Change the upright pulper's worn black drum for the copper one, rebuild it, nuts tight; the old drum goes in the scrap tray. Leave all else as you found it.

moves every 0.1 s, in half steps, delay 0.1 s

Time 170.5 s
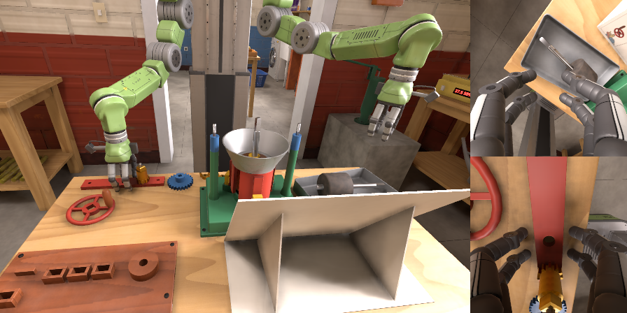C530 R419620407500600500485500599055t519464646i518536647m482536647r482465647e440535478 L612569411500600500433500426033t519525647i518475647m482476647r482525646e564513471

Rt500505500i500495500m500495500r500505500
R498502500
Rt500505500i500495500m500495500r500505500
Rt500505500i500495500m500495500r500505500
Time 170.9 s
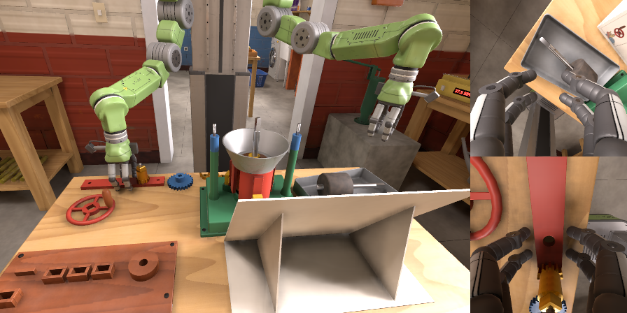C530 R419620407500600500485500599048t519468646i518532647m482533647r482467647e440535478 L612569411500600500433500426033t519525647i518475647m482476647r482525646e564513471

Rt500505500i500495500m500495500r500506500
Rt500505500i500495500m500495500
Rt500505500i500495500m500495500r500506500
Rt500500501i500499500m500494500r500506500
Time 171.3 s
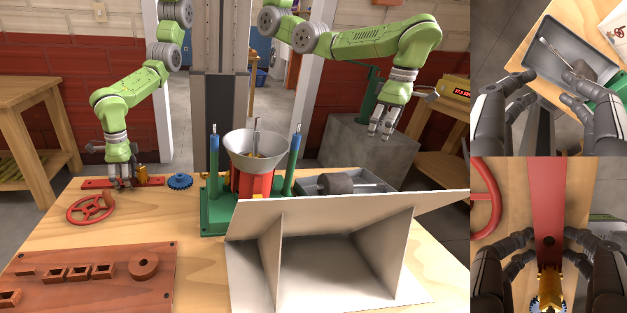C530 R419620407500600500485500599038t519474647i518528647m482529647r482472647e440535478 L612569411500600500433500426033t519525647i518475647m482476647r482525646e564513471

Rt500499500m500494500r500506500
Rt500507498i500491498m500491498r500509498
Rt500518494i500475492m500476492r500524491
Rt500527489i500462483m500462483r500537482
R500488502t500529487i500460480m500460480r500540479
R500466502
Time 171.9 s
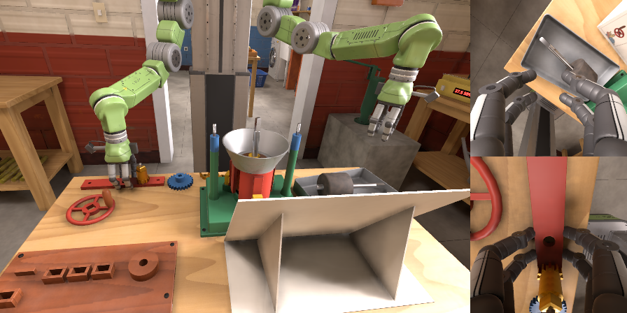C530 R419620407500600500485500599034t519476646i518526646m482526647r482476646e440536478 L612569411500600500433500426033t519525647i518475647m482476647r482525646e564513471

R500434498
R501406496r500539480
R506388490t500527488
R510384481
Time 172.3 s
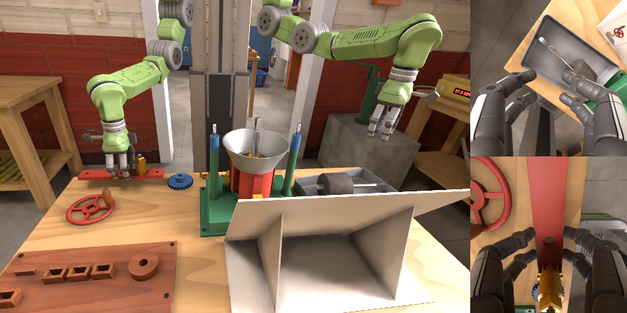C530 R419609407500600500485500599033t519476646i518526646m482526646r482476646e441533480 L612569411500600500433500426033t519525647i518475647m482476647r482525646e564513471

R516390472e496464474
R522396462
R526398455
R528400454
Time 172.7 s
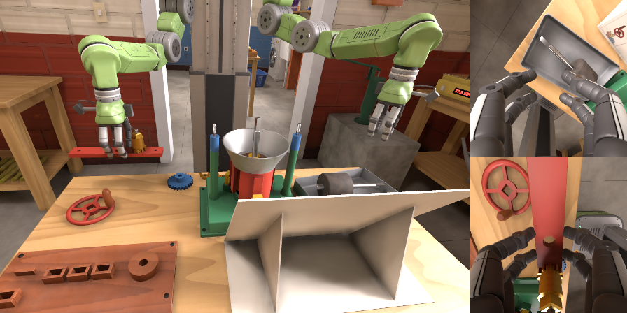C530 R423587401499600500485500599033t519476646i518526646m482526646r482476646e441526477 L612569411500600500433500425033t519525647i518475647m482476647r482525646e564512471

R532400453
R539404456
R550410461
R565418464
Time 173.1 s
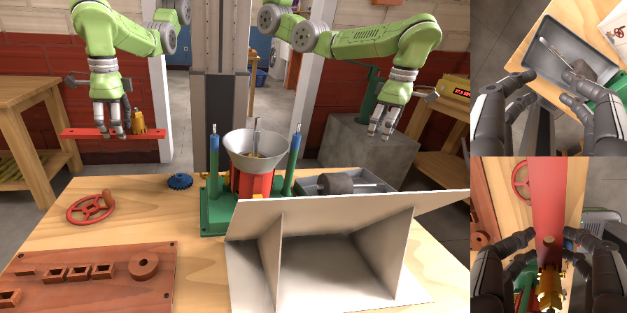C530 R430567391499600500485500599033t519476646i518526646m482526646r482476646e440519467 L612569411500600500433500426033t519525647i518475647m482476647r482525646e564513471

R578430471
R588442479
R598456487
R603470494
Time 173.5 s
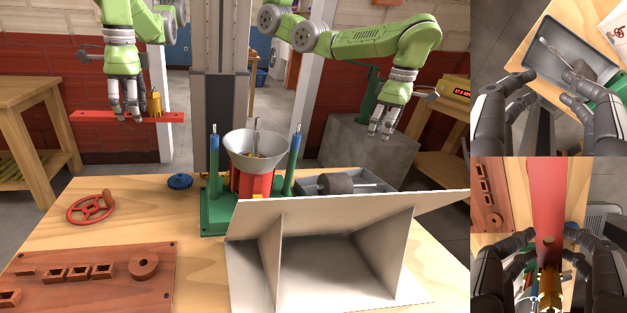C530 R446553385499600500485500599033t519476646i518526646m482526646r482476646e444511459 L612569411500600500433500426033t519525647i518475647m482476647r482525646e564513471

R605480500
R606486504500502498500
R606488504
R606490506
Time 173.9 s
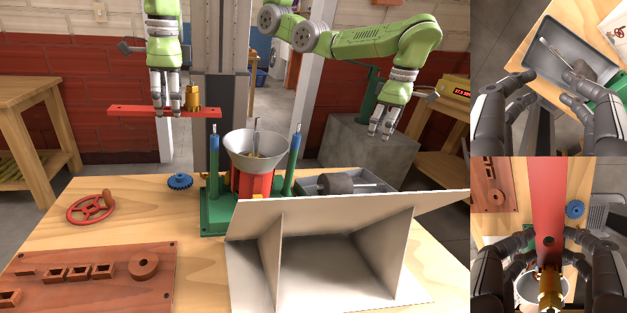C530 R469549384499600500486500599033t519476646i518526646m482526646r482476646e451509455 L612569411500600500433500426033t519525647i518475647m482476647r482525646e564513472

R606490506
R606490504
R604488504
R600488505
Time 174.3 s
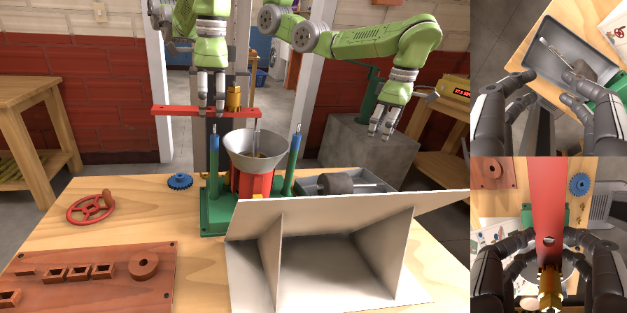C530 R493548384499600500486500599033t519476646i518526646m482526646r482476646e461508451 L612569411500600500433500426033t519525647i518475647m482476647r482525646e564513472

R589490504
R575490503
R561490504
R544492502
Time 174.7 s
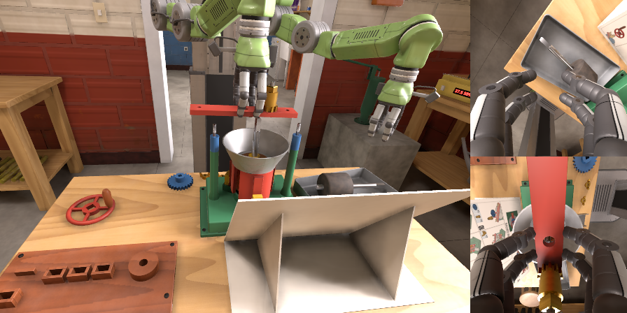C530 R513547385499600500486500599033t519476646i518526646m482526646r482476646e471506446 L612569411500600500433500426033t519525647i518475647m482476647r482525646e564513472

R523492501
R507492503
R499494502
hold
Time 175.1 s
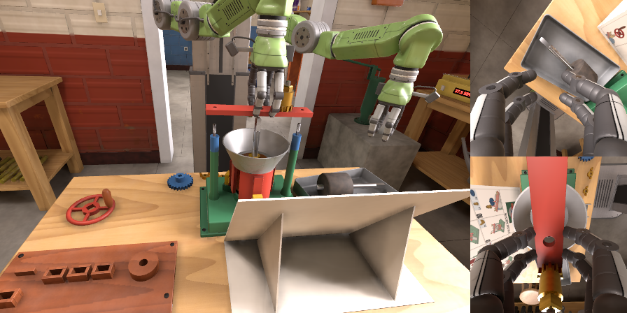C530 R520546385499600500486500599033t519476646i518526646m482526646r482476646e475506445 L612569411500600500433500426033t519525647i518475647m482476647r482525646e564513472

hold
hold
R497494503501500498500
hold
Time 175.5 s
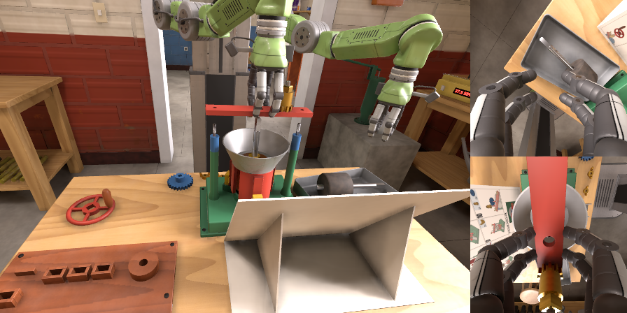C530 R520546385499600500486500599033t519476646i518526646m482526646r482476646e475506445 L612569411500600500433500426033t519525647i518475647m482476647r482525646e564513472

R497492503500500498500
hold
hold
hold
R497506503
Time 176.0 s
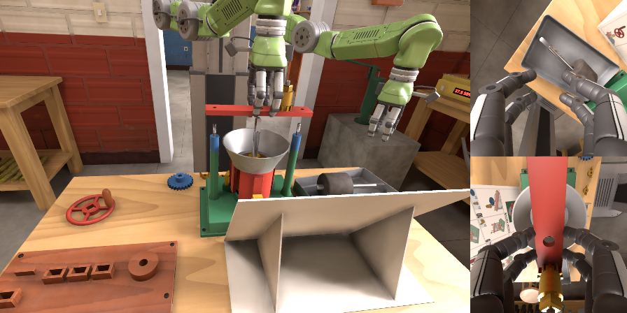C530 R519546385500600500486500599033t519476646i518526646m482526646r482476646e475506445 L612569411500600500433500426033t519525647i518475647m482476647r482525646e564513472

R497516503
R497522503
R499522502
R499522502
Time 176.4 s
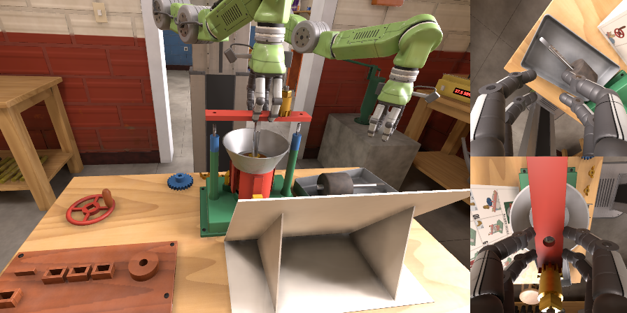C530 R519550385500600500486500599033t519476646i518526646m482526646r482476646e475508445 L612569411500600500433500426033t519525647i518475647m482476647r482525646e564513472

R497520503
R497520503
R497522503
R499518502
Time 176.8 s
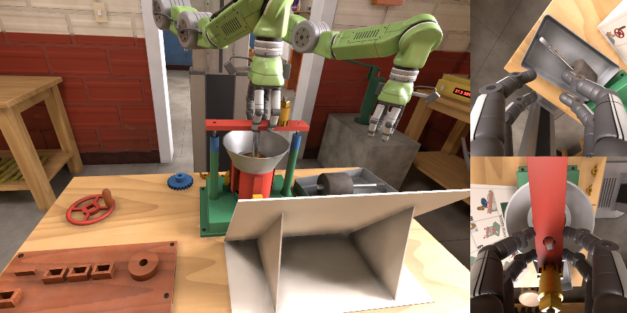C530 R519556385500600500486500599033t519476646i518526646m482526646r482476646e474512445 L612569411500600500433500426033t519525647i518475647m482476647r482525646e564513472

R499514502
R499506502
hold
hold
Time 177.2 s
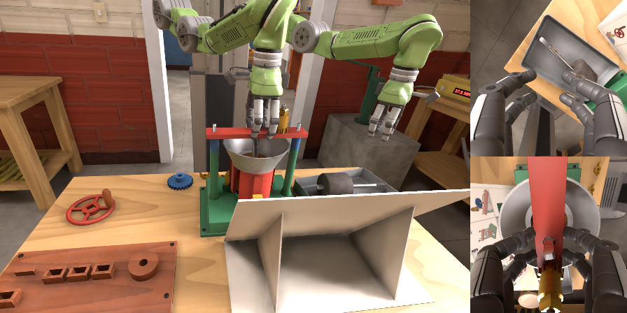C530 R520560385500600500486500599033t519476646i518526646m482526646r482476646e474514446 L612569411500600500433500426033t519525647i518475647m482476647r482525646e564513472

R497498503t500521492i500469487m500469487r500530487
Rt500507498i500489497m500489497r500511497
Rt500499500i500501500m500501500r500499500
Rt500499500i500501500m500501500r500499500
Rt500499500i500501500m500501500r500499500
Rt500498500i500502500m500502500r500499500
Rt500495500i500505500m500505500r500494500
Rt500490500i500509500m500509500r500489500
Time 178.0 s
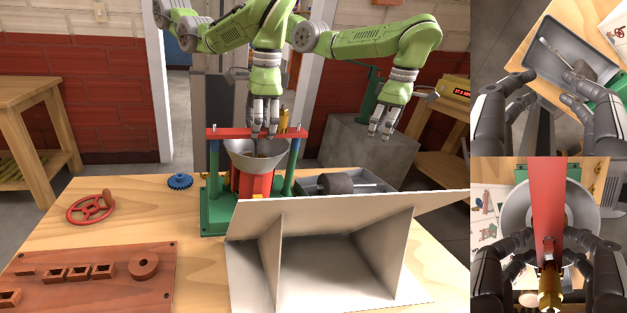C530 R520560385500600500486500599039t519473646i518528647m482528647r482473647e474514446 L612569411500600500433500426033t519525647i518475647m482476647r482525646e564513472

Rt500493500i500506500m500507500r500492500
Rt500496500m500504500
Rm500501500
R497488503
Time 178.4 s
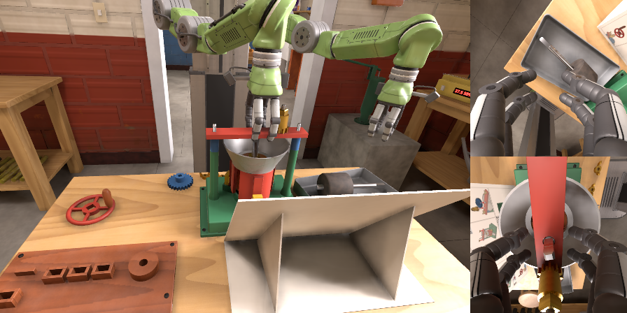C530 R520560385500600500486500599054t519465646i518535647m482536647r482465647e474514446 L612569411500600500433500426033t519525647i518475647m482476647r482525646e564513472

R497476503
R498464500
R499462502
R497474503
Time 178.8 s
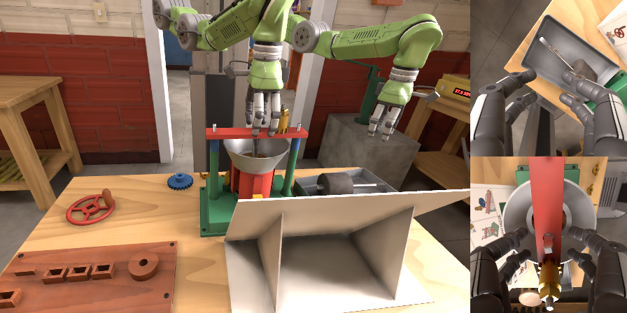C530 R519556385500600500486500599055t519465646i518535647m482536647r482464647e474512445 L612569411500600500433500426033t519525647i518475647m482476647r482525646e564513472

hold
hold
hold
R497482503t500505500i500494500m500494500r500506500
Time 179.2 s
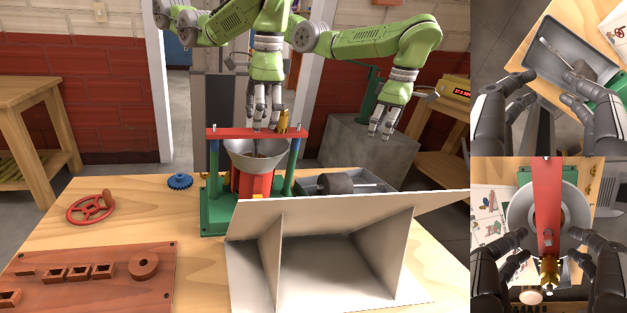C530 R519553385500600500486500599055t519465646i518535647m482536647r482464647e474510445 L612569411500600500433500426033t519525647i518475647m482476647r482525646e564513472

R493468506t500511500i500489500m500489500r500511500
R485470514t500511500i500489500m500488500r500512500
R476480522t500507499i500489498m500489498r500511498
R465490533t500501500i500499500m500498500r500502500
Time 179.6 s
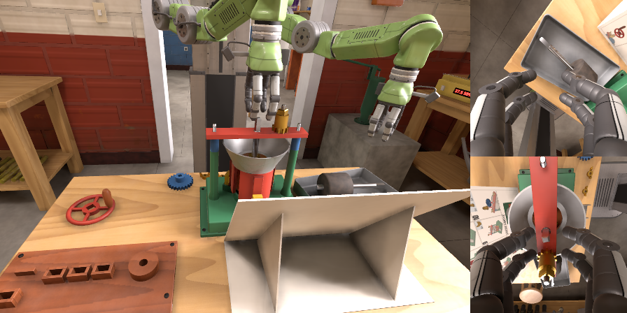C530 R517548387500600500486500599034t519475646i518525647m482525647r482475647e474508446 L612569411500600500433500426033t519525647i518475647m482476647r482525646e564513472

R453498544t500505499i500493498m500493498r500507498
R438502558t500515495i500481493m500480493r500520493
R429504566t500503499i500496499m500496499r500505499
R424510569t500495502i500507503m500507503r500493503
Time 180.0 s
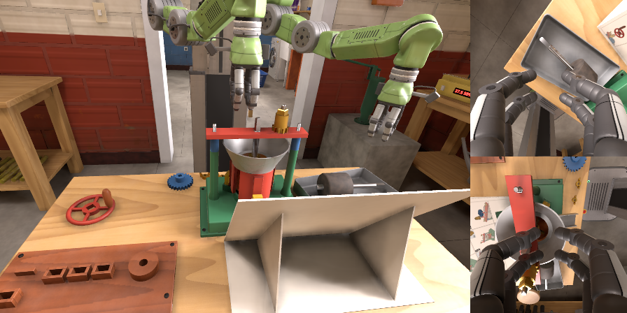C530 R507548397501600499486501599011t519485643i518512642m482512643r482488643e466511455 L612569411500600500433500426033t519525647i518475647m482476647r482525646e564513472

R422518570m500512504
R428532568r500492502e444510577 Le501502498
R434550561
R446570550
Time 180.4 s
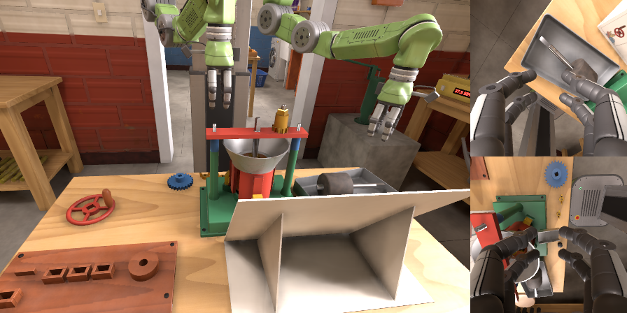C530 R491553411501600499486501599029t519477647i518523647m482522646r482478647e453514472 L612569411500600500433500426033t519525647i518475647m482476647r482525646e564513471

R460586538
R473596527
R481600517
R488602511
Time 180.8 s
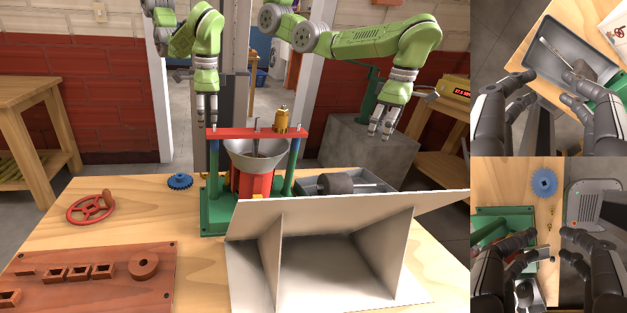C530 R484572418500600500486500599030t519477647i518523647m482523646r482477647e446524483 L612569411500600500433500426033t519525647i518475647m482476647r482525646e564513471

R490602511
R492598508
R494594508
R495584505
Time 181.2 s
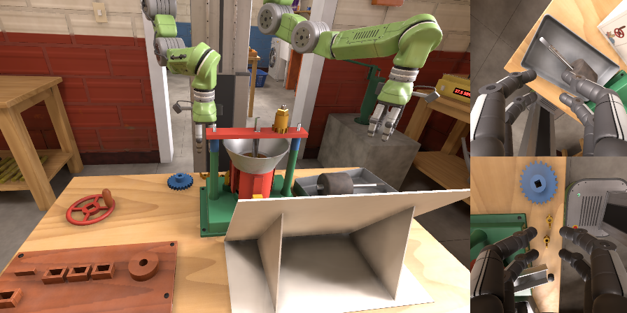C530 R482594420500600501486499599030t519477647i518523647m482523646r482477647e444532486 L612569411500600500433500426033t519525647i518475647m482476647r482525646e564513471

R497568503
R498538500
hold
hold
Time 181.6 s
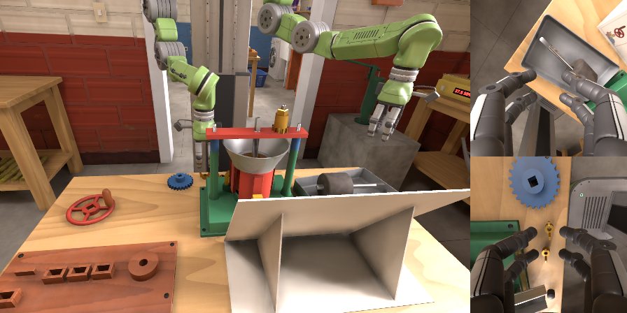C530 R482606420500600500486500599030t519477647i518523647m482523646r482477647e443536487 L612569411500600500433500426033t519525647i518475647m482476647r482525646e564513471

hold
R499518504500496500500
R497536505500492500500
R497544503500492500500
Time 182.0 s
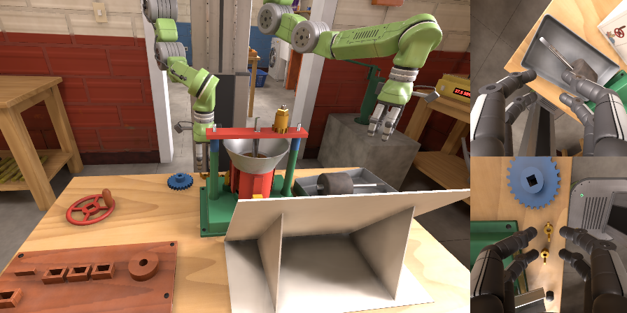C530 R482609421500600500484500599030t519477647i518523647m482523646r482477647e443536487 L612569411500600500433500426033t519525647i518475647m482476647r482525646e564513471

R498542500498494500500
R499536502
R499526502
R499512502
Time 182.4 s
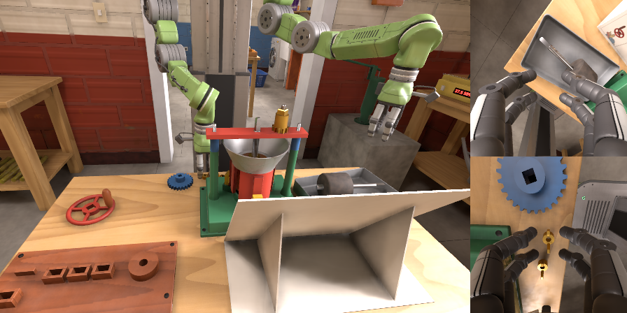C530 R482617421500600500480500598030t519477647i518523647m482523646r482477647e444538486 L612569411500600500433500426033t519525647i518475647m482476647r482525646e564513471

hold
R498500500
hold
Rt500503500i500497500m500498500r500503500
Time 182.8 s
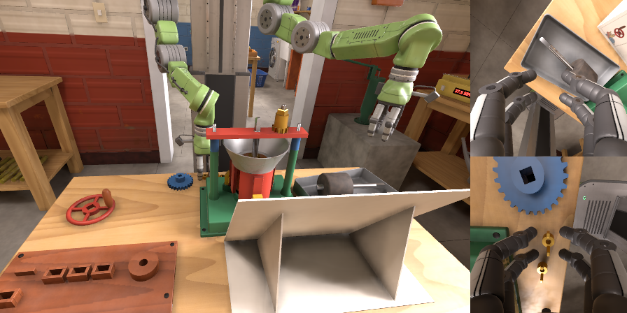C530 R481618421500600500480500598030t519477647i518523647m482523646r482477647e444538486 L612569411500600500433500426033t519525647i518475647m482476647r482525646e564513471

Rt500505500i500494500m500495500r500505500
Rt500505500r500505500
Rt500505500i500494500m500495500r500505500
Rt500505500i500494500m500495500r500505500
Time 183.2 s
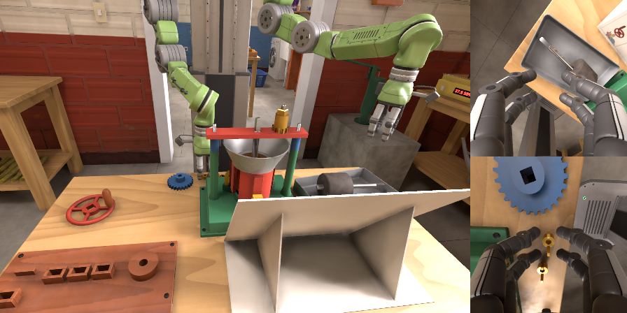C530 R481618421500600500480500598020t519482647i518518647m482519646r482481647e444538486 L612569411500600500433500426033t519525647i518475647m482476647r482525646e564513471

Rt500505500i500494500m500495500r500505500
Rt500505500i500494500m500495500r500505500
Rt500505500i500494500m500495500r500505500
Rt500505500i500494500m500495500r500505500
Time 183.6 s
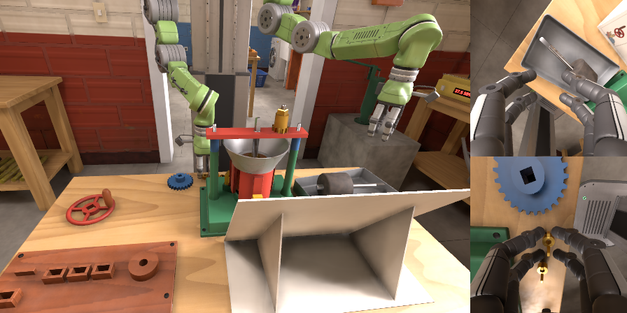C530 R481618421500600500480500598006t519489647i518511647m482513647r482487647e444538486 L612569411500600500433500426033t519525647i518475647m482476647r482525646e564513471

Rt500505500i500494500m500495500r500505500
Rt500500499i500499499m500495500r500506500
Rt500502499i500496498m500499499r500502499
Rt500507497i500488495m500492496r500509496
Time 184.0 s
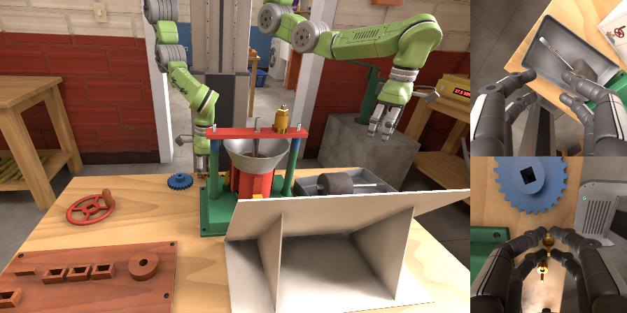C530 R481618421500600500480500598003t519490647i518509648m482509647r482491648e444538486 L612569411500600500433500426033t519525647i518475647m482476647r482525646e564513471

Rt500513495i500482492m500485492r500515492
R499494502t500516493i500478489m500480490r500519490
R499476502t500515493
R499452502
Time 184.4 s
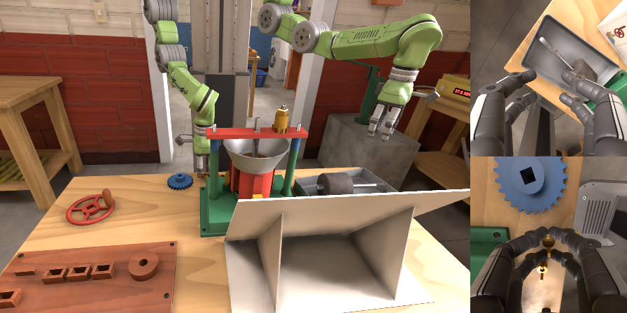C530 R481617421500600500480500598000t519492647i518507647m482508646r482492646e444538486 L612569411500600500433500426033t519525647i518475647m482476647r482525646e564513471

R498428500
R500408500
R500398500
R501394498
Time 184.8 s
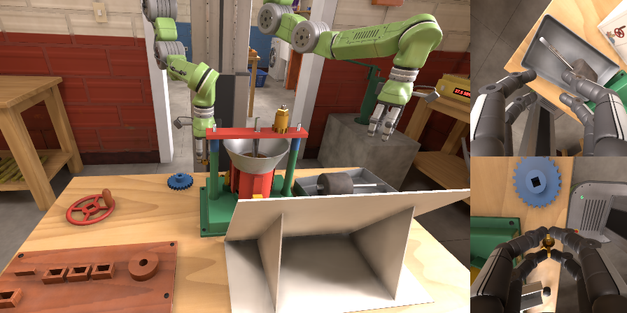C530 R481601421500600499480501598000t519492647i518507647m482508646r482492646e443535488 L612569411500600500433500426033t519525647i518475647m482476647r482525646e564513471

R501394496502502500500
R503394495
R504394493502502501500
R505394488
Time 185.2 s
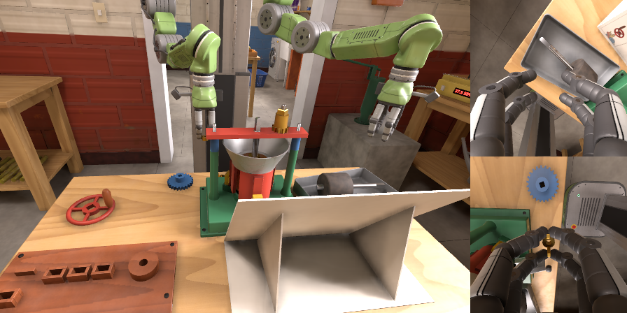C530 R482578420501600499481501598000t519492647i518507647m482508646r482492646e444530486 L612569411500600500433500426033t519525647i518475647m482476647r482525646e564513471

R507400476500502500500
R511406460500504500500
R516420439
R519438422502502500500
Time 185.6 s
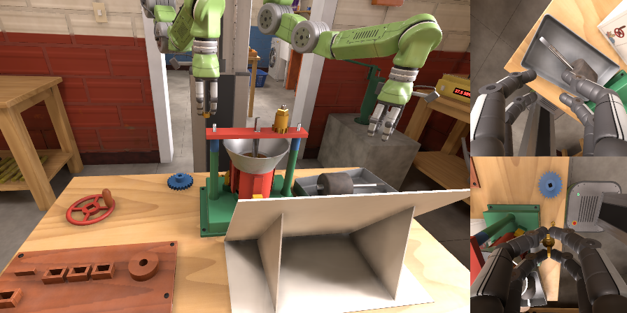C530 R484557413500600499483501599000t519492647i518507647m482508646r482492646e448520479 L612569411500600500433500426033t519525647i518475647m482476647r482525646e564513471

R520458411500502500500
R521472407498502500500
R521484415498502500500
R516490426
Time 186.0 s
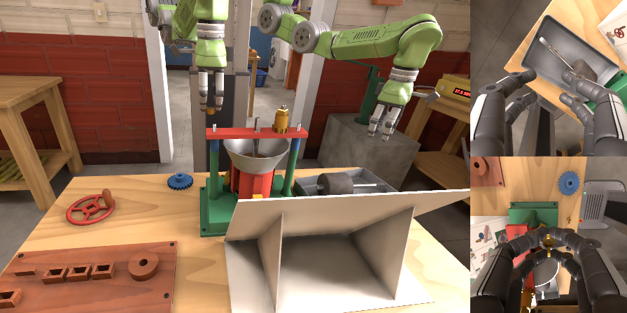C530 R489549393500600501485499599000t519492647i518507647m482508646r482492646e456511461 L612569411500600500433500426033t519525647i518475647m482476647r482525646e564513471

R511494444498502499500
R507496461
R504498481
Re501480496
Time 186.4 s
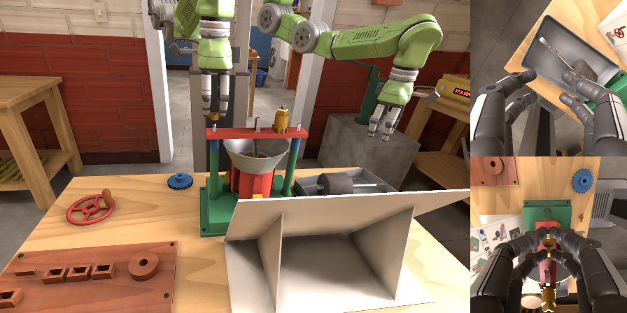C530 R492548382500600500486500599000t519492647i518507647m482508646r482492646e461508449 L612569411500600500433500426033t519525647i518475647m482476647r482525646e564513472

hold
R497500503
Re500486500
R496508501e499490502 Le501502498
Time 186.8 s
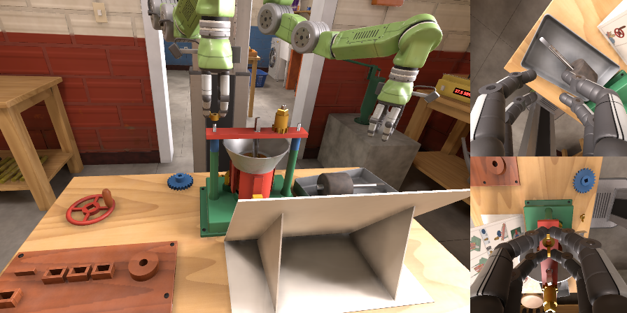C530 R492548381500600500486500599000t519492647i518507647m482508646r482492646e461508449 L612569411500600500433500426033t519525647i518475647m482476647r482525646e564513472

R496514501
R496518501
R497518503
R497516503
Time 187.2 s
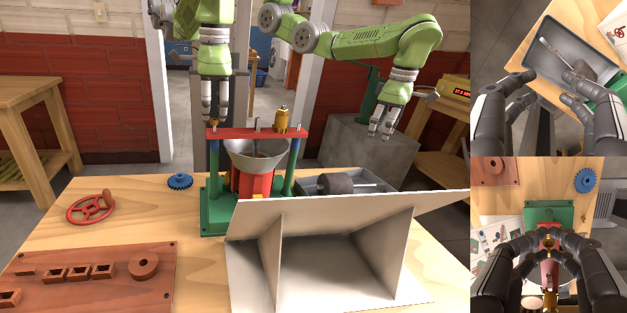C530 R492551381500600500486500599000t519492647i518507647m482508646r482492646e461508449 L612569411500600500433500426033t519525647i518475647m482476647r482525646e564513471

R497514503
hold
hold
R496500501
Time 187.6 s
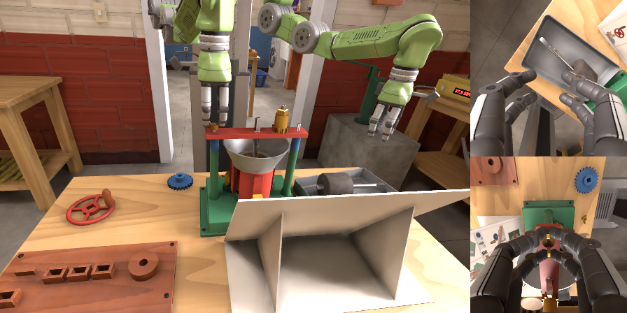C530 R492554381500600500486500599000t519492647i518507647m482508646r482492646e460510450 L612569411500600500433500426033t519525647i518475647m482476647r482525646e564513471

hold
Rt500511495i500484492m500486494r500514493
Rt500504498i500494498m500495498r500505498
Rt500499500i500501500m500501500r500499500
Rt500499500i500501500r500499500
Rt500498500i500502500m500502500r500499500
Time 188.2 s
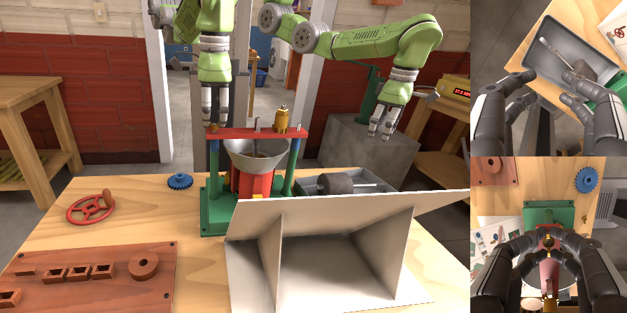C530 R492554381500600500486500599002t519491647i518509647m482509646r482491647e460510450 L612569411500600500433500426033t519525647i518475647m482476647r482525646e564513471

Rt500498500i500502500r500498500
R499498502t500495500i500507500m500506500r500495500
Rt500490500i500511499m500511500r500489500
Rt500489500i500512499m500511500r500489500
